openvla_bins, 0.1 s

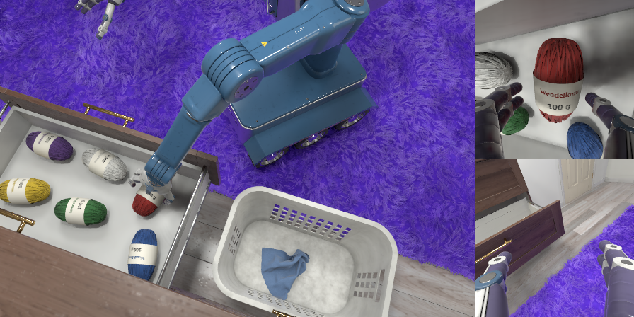R -446 -420 1103, -68 69 25, -55 -71 44, 126, tips 0 -75 146, 12 74 147, -12 74 147. L -265 100 1110, -34 34 88, 82 56 10, 94, tips 0 55 146, 12 -56 147, -12 -56 147. Camera 1512, 0 -36 -93

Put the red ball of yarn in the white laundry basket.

128 128 128 128 128 128 255 128 128 128 128 128 128 128 128 128 126 129 134 128 129 128 182 128 128 128 128 128 128 128 128 128
